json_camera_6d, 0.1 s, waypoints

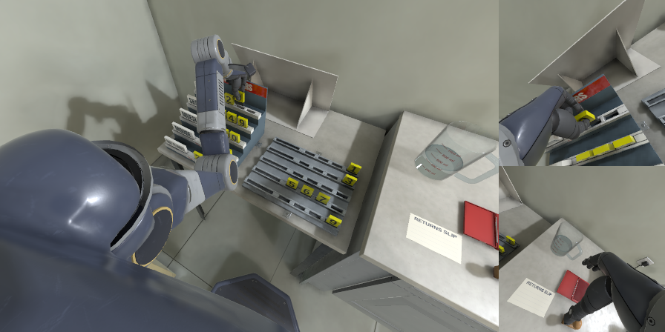R 543 67 377, 0 56 83, 53 -70 48, 96, tips 15 -12 123, 21 106 124, 4 106 125, -13 107 122, -28 104 102. L -35 -251 748, 2 54 84, -44 76 -48, 0, tips 15 -37 124, 16 -57 125, 7 -45 63, -10 -42 56, -22 -42 51. Base. Head 32 56. Camera 1470, 0 -56 -83
{"right": {"position": [0.543, 0.067, 0.377], "rotation": [-0.847, -0.439, 0.299, 0.531, -0.699, 0.479], "gripper": 0.096, "thumb": [0.015, -0.012, 0.123], "index": [0.021, 0.106, 0.124], "middle": [0.004, 0.106, 0.125], "ring": [-0.013, 0.107, 0.122], "little": [-0.028, 0.104, 0.102]}, "left": {"position": [-0.035, -0.251, 0.748], "rotation": [0.900, 0.359, -0.249, -0.436, 0.759, -0.483], "gripper": 0.000, "thumb": [0.015, -0.037, 0.124], "index": [0.016, -0.057, 0.125], "middle": [0.007, -0.045, 0.063], "ring": [-0.010, -0.042, 0.056], "little": [-0.022, -0.042, 0.051]}, "base": [0.000, 0.000, 0.000], "head": [0.561, 0.970]}

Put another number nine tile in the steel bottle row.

{"right": {"position": [0.544, 0.068, 0.377], "rotation": [-0.847, -0.439, 0.299, 0.531, -0.700, 0.478], "gripper": 0.096, "thumb": [0.015, -0.012, 0.123], "index": [0.021, 0.106, 0.124], "middle": [0.004, 0.106, 0.125], "ring": [-0.013, 0.107, 0.122], "little": [-0.028, 0.104, 0.102]}, "left": {"position": [-0.035, -0.241, 0.758], "rotation": [0.896, 0.363, -0.257, -0.443, 0.782, -0.438], "gripper": 0.001, "thumb": [0.016, -0.047, 0.121], "index": [0.018, -0.047, 0.122], "middle": [0.007, -0.045, 0.063], "ring": [-0.011, -0.042, 0.056], "little": [-0.021, -0.040, 0.052]}, "base": [0.000, 0.000, -0.001], "head": [0.559, 0.970]}
